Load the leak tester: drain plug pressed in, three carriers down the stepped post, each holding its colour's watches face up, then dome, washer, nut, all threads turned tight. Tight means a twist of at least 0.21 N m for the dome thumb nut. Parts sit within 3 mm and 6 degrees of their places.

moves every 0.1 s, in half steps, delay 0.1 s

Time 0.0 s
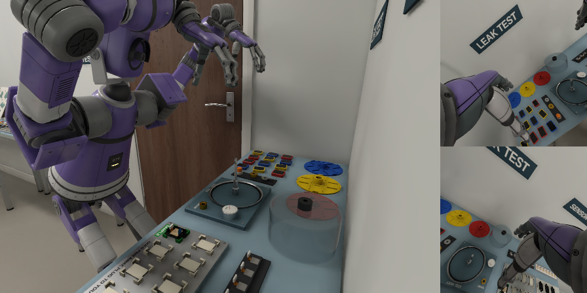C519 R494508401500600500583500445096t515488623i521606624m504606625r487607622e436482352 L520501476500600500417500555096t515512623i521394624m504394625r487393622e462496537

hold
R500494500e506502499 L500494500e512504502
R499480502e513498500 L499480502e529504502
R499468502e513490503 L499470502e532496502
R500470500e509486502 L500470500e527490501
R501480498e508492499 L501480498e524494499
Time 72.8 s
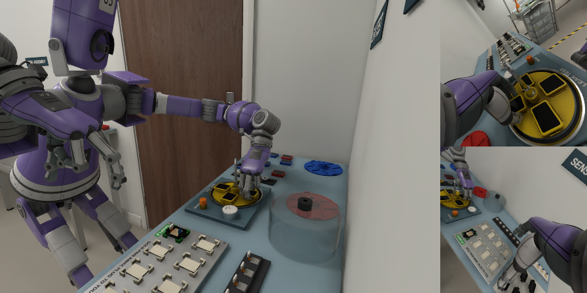C519 R444540333500600500599500486096t515488623i524605624m506606625r490540567e367536307 L519590408501600500544500590037t515479624i524428625m507427625r490458556e489541487

L502478501499498502500t500502500i500497500m500497500
L508476499500492503500t500505500i500495500m500496500r500501503
L518480497503482505500r500501505
L533488493504464508500r500501505
L549496493503446512500m500499500r500501506
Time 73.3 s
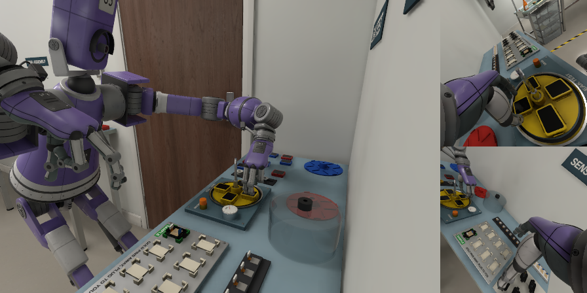C519 R444540333500600500599500486096t515488623i524605624m506606625r490540567e367536307 L523585408497600501530500595047t515484624i524422625m507422625r490459561e489538486

L556500494502438514500e502492494
L557502492500436516500e503490493
L559500493498436516500r500500501e503492493
L558502495496436515500r500500501
L556500494494438513500
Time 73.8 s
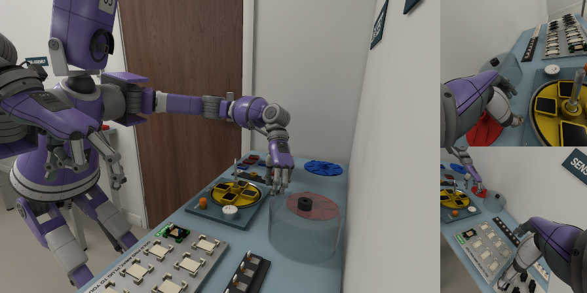C519 R444540333500600500599500486096t515488623i524605624m506606625r490540567e367536307 L539585406482598494471500596047t515484624i524422625m507422625r490460565e490537484

L555500495494438513500
L555500495493436512500
L555502495491436511500
L555502495488438508500
L555500495487438507500e501492496
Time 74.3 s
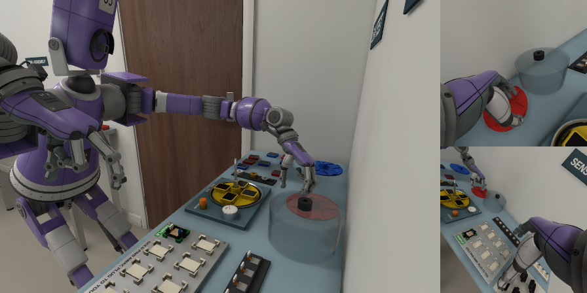C519 R444540333500600500599500486096t515488623i524605624m506606625r490540567e367536307 L554585404480595474422500562047t515484624i524422625m507422625r490460566e490537482

L549502496487438507500e501490496
L544500497488444506500e502492491
L531500497490460503500e503492493
L518500497494478501500
L507500498497490500500
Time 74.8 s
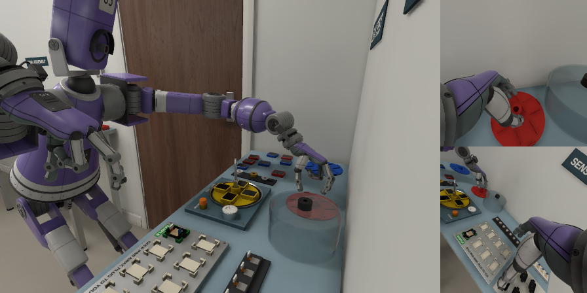C519 R444540333500600500599500486096t515488623i524605624m506606625r490540567e367536307 L565584402490590458403500524047t515484624i524422625m507422625r490460566e491534480

hold
hold
hold
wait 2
L500518503502500501500t500497500i500503500m500502500
L500536503t500495500i500505500m500505500
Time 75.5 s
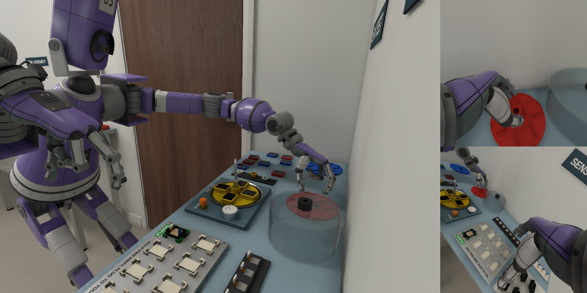C519 R444540333500600500599500486096t515488623i524605624m506606625r490540567e367536307 L565585402491590458403500522047t515484624i524422625m507422625r490460566e491535479

L500540500503500500500t500495500i500505500
L500532500t500496500i500505500m500505500
L500520500500500500500t500496500i500505500m500505500
Lt500496500i500505500m500505500
Lt500496500i500505500m500505500
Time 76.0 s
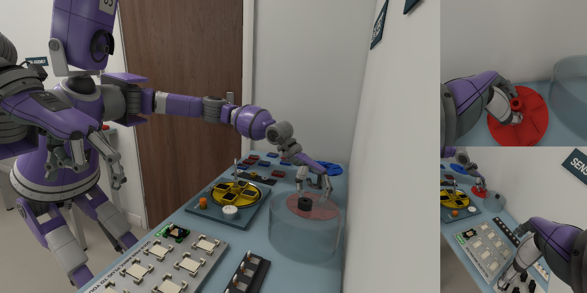C519 R444540333500600500599500486096t515488623i524605624m506606625r490540567e367536307 L565593403491591459403500522033t515478624i524430625m507429625r490460566e491538478

Lt500496500i500505500m500499500
Lt500501500i500505500
Lt500501500i500505500
Lt500495499i499502499m500503499
L500498500t501487497i499504498m499507498r500500498
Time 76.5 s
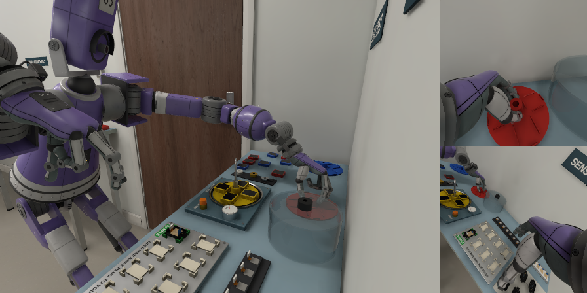C519 R444540333500600500599500486096t515488623i524605624m506606625r490540567e367536307 L565593403491591459402500522029t515477625i524436626m507429625r490460566e491538478

L500492500t502481495i499507497m499509497r500500497
L500478500i499508498m500509498r500500497
L500452500r500500497
L498426499i498511497m500505499r500500497
L492412501500502500500r500500497
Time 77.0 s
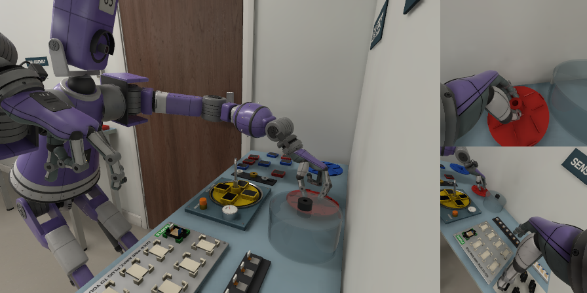C519 R444540333500600500599500486096t515488623i524605624m506606625r490540567e367536307 L565586402491591459402500522023t515472624i524434626m507435624r490460562e491534480

L477408507500504500500r500499497e499454530
L443408513500510500500e492454555
L411410521500516500500t502485496r500499497e484460574
L390426525500522500500e475470585
L382448526500524503500e471484582
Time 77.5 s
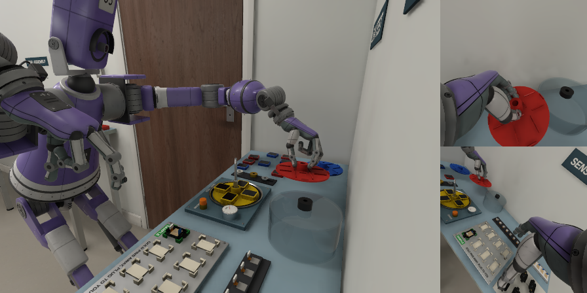C519 R444540333500600500599500486096t515488623i524605624m506606625r490540567e367536307 L550561406488591460405501531023t514472624i524435626m506435624r490458557e487523496

L378472528500524503500r500499499e467492576
L379488526499522502500e464494571
L386500524500522503500
L394502523500520503500
L423502516500514503500
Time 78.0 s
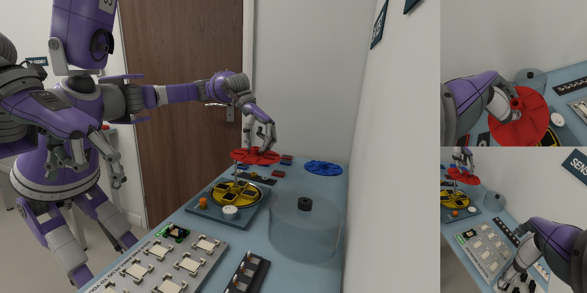C519 R444540334500600500599500486096t515488623i524605624m506606625r490540567e367536307 L518556413480591464413501549023t514473624i524435626m506435624r490457556e478523514

L457502509500510503500
L482504503
hold
hold
hold
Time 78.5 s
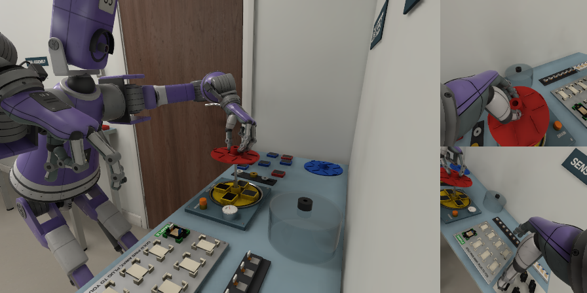C519 R444540333500600500599500486096t515488623i524605624m506606625r490540567e367536307 L509556415477591465416500554023t514473624i524435626m506435624r490457556e476523517

hold
L498502499503496493500
L497506500506490487500
L497512500503492490500
L500522500t504485496r500499500
L500552500
